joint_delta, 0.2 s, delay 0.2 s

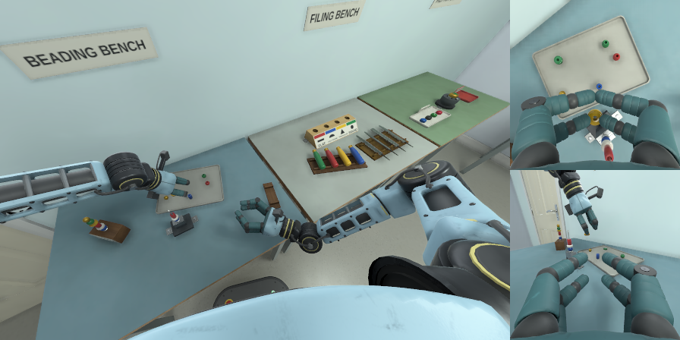R joints 61 50 -129 116 -94 -52 -127, 359 -23 98, 56 83 0, 83 -56 -1, 18, tips 19 -17 132, 19 17 131, -19 17 131, -19 -17 131. L joints 100 56 -120 117 -113 52 -43, 487 183 111, 36 -15 -92, -39 -92 -1, 0, tips 19 7 108, 19 -7 108, -19 -13 109, -19 13 109. Torso joints 704. Base. Camera 126 -15 617, 59 -13 -79, -21 -98 0

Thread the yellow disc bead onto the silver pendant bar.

R501500501500501501500501t500499500i500500500m500500500r500500500 L565613486678483577542500t500497498i500504497m500507496r500493496 B500500500
